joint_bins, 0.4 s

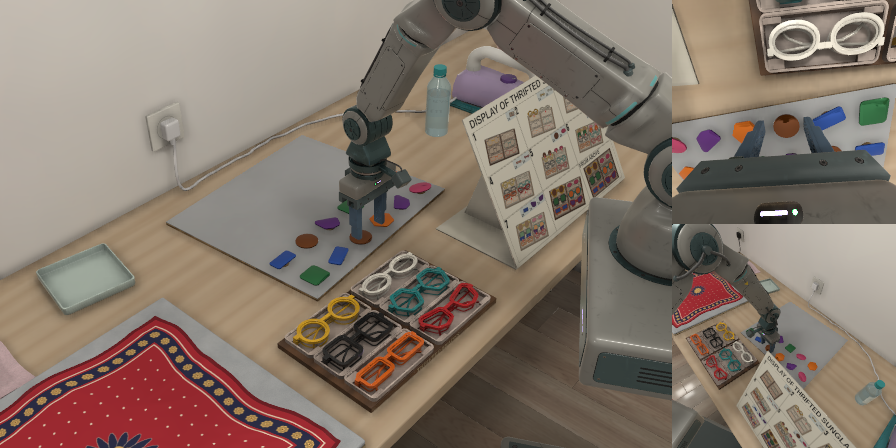R joints 11 54 -11 98 17 30 -4, 557 -169 834, -1 0 -100, 47 88 0, 55. Torso joints 601. Base. Camera 284 1004 1719, 22 -78 -59, -97 -26 -2

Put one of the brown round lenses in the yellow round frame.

131 135 128 119 128 130 127 128 128 128 128 128
